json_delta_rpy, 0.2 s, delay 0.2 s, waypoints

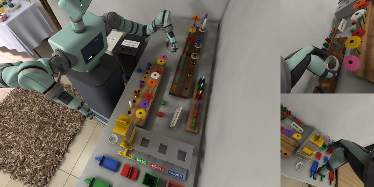R 429 -365 392, -2 5 -100, 100 -2 -2, 81, tips 13 -10 103, 18 89 104, 3 90 105. L 501 323 201, -1 0 -100, -92 39 1, 49, tips 13 -10 105, 17 -71 106, 3 -71 105. Base. Camera 793 -448 898, -34 43 -84, 85 53 -7

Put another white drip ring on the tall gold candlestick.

{"right": {"position": {"x": 0.0, "y": -0.1, "z": 0.2}, "rotation": {"roll": 0.1, "pitch": 0.2, "yaw": 0.0}, "thumb": {"thumb_x": 0.0, "thumb_y": 0.1, "thumb_z": 0.0}, "index": {"index_x": 0.0, "index_y": -0.1, "index_z": 0.0}}, "left": {"position": {"x": 94.1, "y": -6.9, "z": 19.4}, "rotation": {"roll": 0.2, "pitch": -0.8, "yaw": 12.3}, "grip": 0.43, "thumb": {"thumb_x": 0.3, "thumb_y": -12.7, "thumb_z": -1.1}, "index": {"index_x": -0.5, "index_y": 7.5, "index_z": -0.2}, "middle": {"middle_x": -0.2, "middle_y": 5.4, "middle_z": -0.3}}, "base": {"forward": 0.6, "left": -0.5, "turn_left": 0.0}}
